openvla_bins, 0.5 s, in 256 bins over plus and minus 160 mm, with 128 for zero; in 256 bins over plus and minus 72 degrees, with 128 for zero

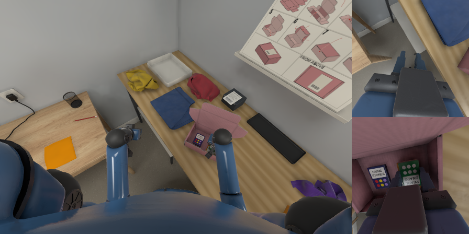R 228 163 801, 13 34 93, 87 41 -27, 49. L -212 77 748, 5 -2 100, 100 7 -5, 28. Base. Camera 799, 0 -55 -83

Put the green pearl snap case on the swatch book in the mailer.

128 131 132 127 128 128 173 128 128 128 128 128 128 76 128 128 128
